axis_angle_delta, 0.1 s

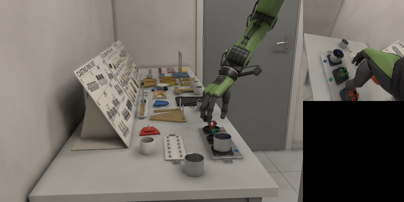R 277 -296 86, 10 -3 -99, 99 -4 11, 63, tips 15 8 125, 24 85 125, 6 85 125, -10 40 66. Base. Camera 985 229 406, -61 -74 -28, -76 65 -4

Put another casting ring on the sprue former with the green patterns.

position: -3.6 -4.0 -0.6; rotation: 0.04 0.29 0.96 6.2; gripper: 6.3; thumb: 0.0 0.1 0.0; middle: 0.0 0.0 0.0; ring: 0.0 0.0 -0.1
base: 0.0 0.0 0.0
